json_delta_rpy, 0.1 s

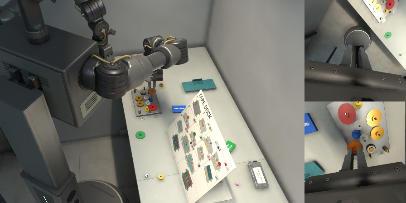R 552 -163 81, 0 0 -100, -48 88 0, 11. L 371 5 314, 0 0 -100, -34 -94 0, 19. Base. Camera -530 -717 1231, 62 32 -72, 46 -89 1

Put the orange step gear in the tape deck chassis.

{"right": {"position": {"x": 0.0, "y": -0.1, "z": -1.4}, "grip": 0.00}}
